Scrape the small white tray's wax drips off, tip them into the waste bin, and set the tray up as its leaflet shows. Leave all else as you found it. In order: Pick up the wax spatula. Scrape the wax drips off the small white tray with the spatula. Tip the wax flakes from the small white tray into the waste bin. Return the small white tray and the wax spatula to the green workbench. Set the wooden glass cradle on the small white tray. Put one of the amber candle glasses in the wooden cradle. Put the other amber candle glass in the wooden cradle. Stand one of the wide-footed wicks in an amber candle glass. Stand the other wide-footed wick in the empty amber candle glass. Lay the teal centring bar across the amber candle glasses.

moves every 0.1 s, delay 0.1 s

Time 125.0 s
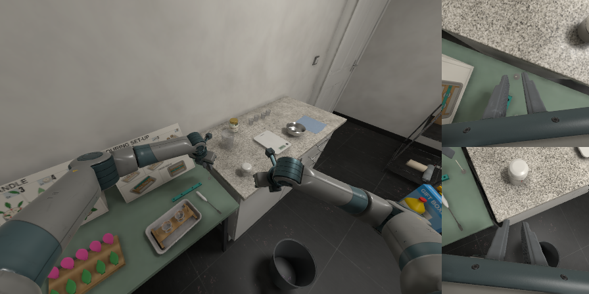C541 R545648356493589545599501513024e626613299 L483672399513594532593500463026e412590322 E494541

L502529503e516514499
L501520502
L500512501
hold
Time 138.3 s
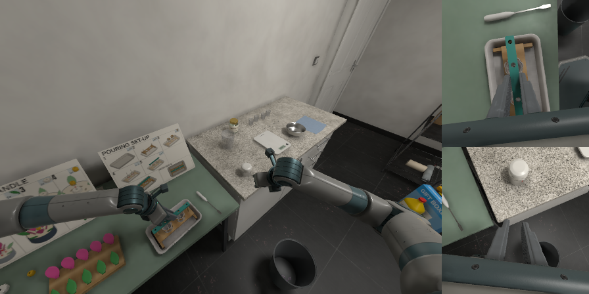C541 R546648356494589545599501513024e627613299 L448675332524594525572500430017e358588282 E494541

L501506499
L500506499
L500506499
L500506499
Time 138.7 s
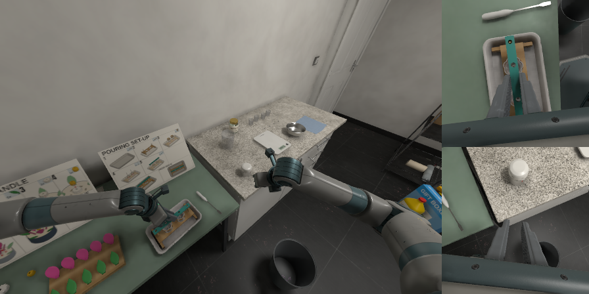C541 R546648356494589545599501513024e627613299 L448677332524594524571500430017e358589282 E494541

L501506499
L501506499
L501506499
L500505499
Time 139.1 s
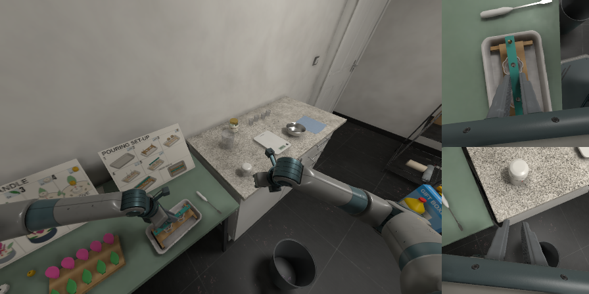C541 R546648356494589545599501513024e627613299 L449679332524594524571500430017e359590282 E494541

L500503499
hold
hold
hold
L500499499499500500511
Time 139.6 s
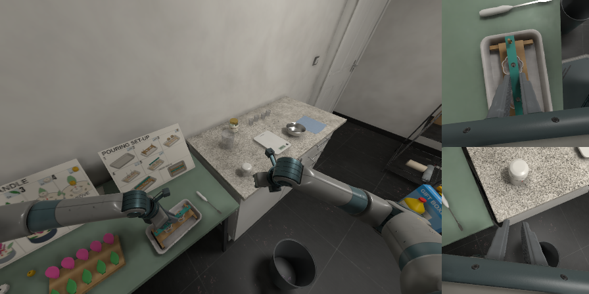C541 R546648356494589545599501513024e627613299 L449681332524594524571500430017e359591282 E494541

hold
hold
hold
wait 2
R500499499500500500536 L500488499e499492504
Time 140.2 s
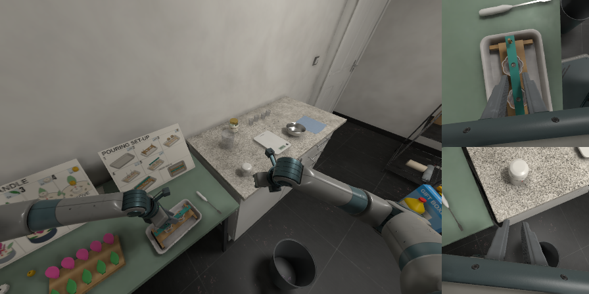C541 R546648356494589545599501513024e627613299 L449681332524594523571499430028e359591282 E494541

L500476499e496486504
L500459496e493478503
L500448492e491474501
L500441486e489470499
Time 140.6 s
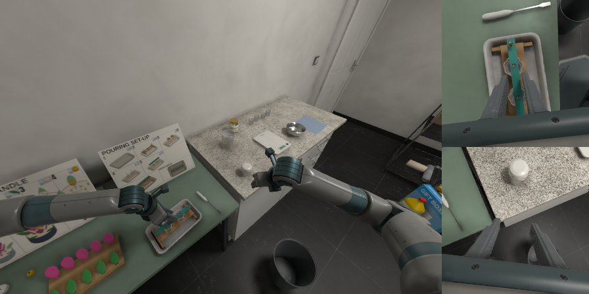C541 R546648356494589545599501513060e627613300 L449671331524594524571499430028e357584283 E494541

L500442482500500500532
L500451481
L499463484
L500478490
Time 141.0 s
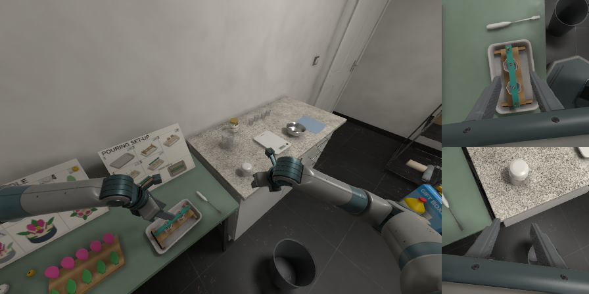C541 R545648356494589545599501513060e627613300 L448652326524594524571500430060e353575281 E494541

hold
hold
hold
hold
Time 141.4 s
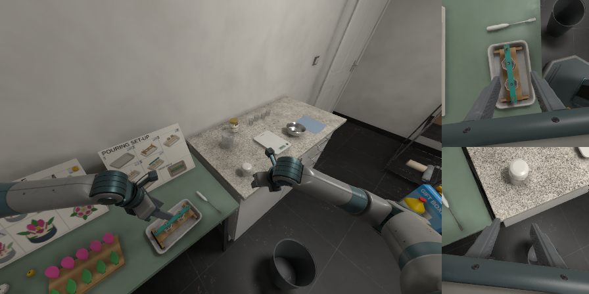C541 R545648356494589545599501513060e627613300 L448648325524594524571499430060e352574281 E494541

hold
R501499498
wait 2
R501499499
hold
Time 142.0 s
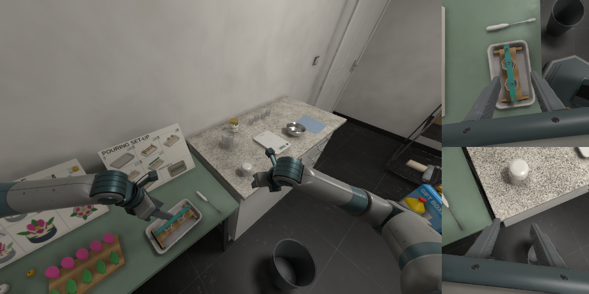C541 R546648356494589545599501513060e627613300 L448648325524594524571499430060e352574281 E494541

hold
hold
hold
hold
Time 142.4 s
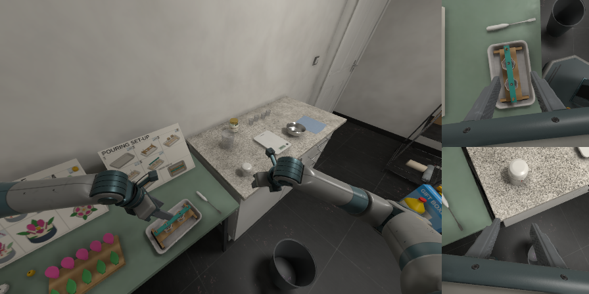C541 R546648356494589545599501513060e627613300 L448648325524594524571499430060e352574281 E494541

hold
hold
hold
hold
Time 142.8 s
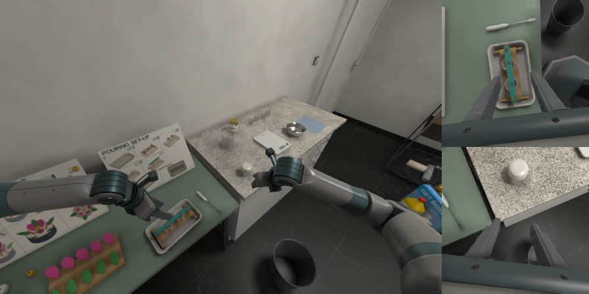C541 R546648356494589545599501513060e627613300 L448648325524594524571499430060e352574281 E494541

done
